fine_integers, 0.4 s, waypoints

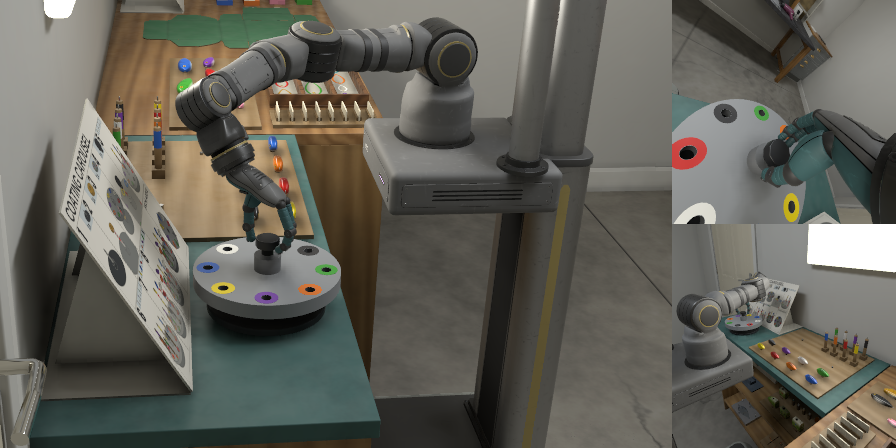R 404 398 113, 1 1 -100, -78 62 0, 42, tips 12 12 105, 18 67 106, 3 67 105. Base. Camera 528 1759 785, -15 -89 -43, -99 14 5
40352,39832,11291,-13617,28172,64,4240,1241,1181,10501,1788,6695,10577,346,6666,10534,0,0,0

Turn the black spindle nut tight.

40187,39722,11197,-14462,27821,-20,3540,1241,1781,10501,1788,6095,10577,346,6166,10534,9,2,0
